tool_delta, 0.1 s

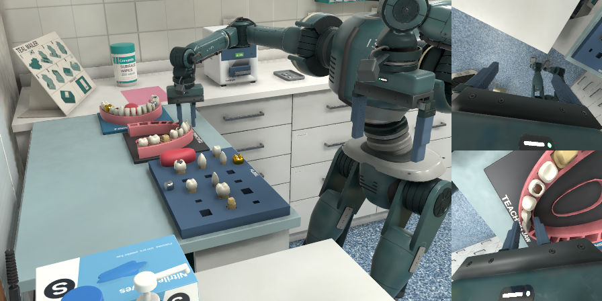R -138 470 1321, 0 100 0, -99 0 -16, 28. L 252 279 665, 0 100 0, -52 0 85, 110. Base. Camera 530, -1 40 92, 100 3 0

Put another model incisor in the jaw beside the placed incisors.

R500500496 L500500500
